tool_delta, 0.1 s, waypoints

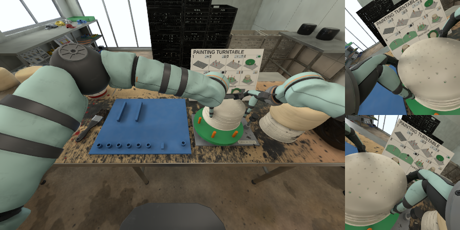R 292 346 357, -31 95 3, 10 0 100, 71, tips 6 -2 104, 16 84 105, 5 79 105. L 158 346 357, 30 95 3, 10 0 -100, 72, tips 6 3 104, 17 -84 104, 5 -80 105. Base. Head 0 40. Camera 1362, 0 74 67, 100 0 0

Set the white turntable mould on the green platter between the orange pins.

R504500501501501499498t507502501i503497501m500500500 L503501500500500501499t507500501i503503501m500499500 B500500500 E496499
